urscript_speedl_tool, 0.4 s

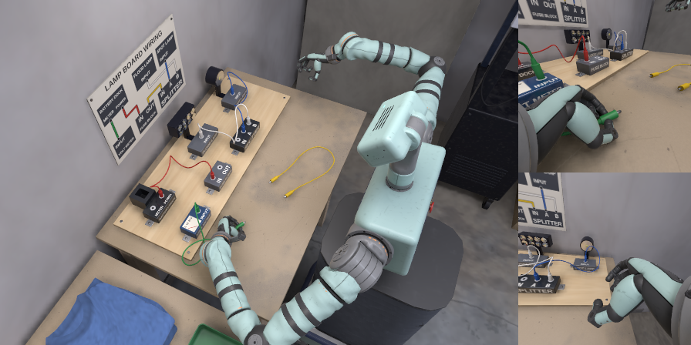R 161 1036 1155, -44 82 -36, -63 0 77, 24, tips 13 14 90, 14 64 91, 5 37 62. L -67 1240 656, 59 72 36, 52 0 -85, 3, tips 15 -26 90, 16 -47 91, 5 -36 62. Base. Camera 2120, 0 82 58, 100 0 0

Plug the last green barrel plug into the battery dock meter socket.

speedl(in_tool([0.000, 0.000, 0.000, 0.00, 0.00, 0.00]), a=5) # right
rq_move(181) # right
set_thumb([0.000, 0.000, 0.000]) # right
set_index([0.000, 0.000, 0.000]) # right
set_middle([0.000, 0.000, 0.000]) # right
speedl(in_tool([0.001, 0.000, -0.003, 0.00, 0.00, 0.00]), a=5) # left
rq_move(255) # left
set_thumb([0.005, -0.030, -0.029]) # left
set_index([0.008, 0.027, -0.030]) # left
set_middle([0.000, -0.001, -0.007]) # left
set_base([0.000, 0.000, 0.000])
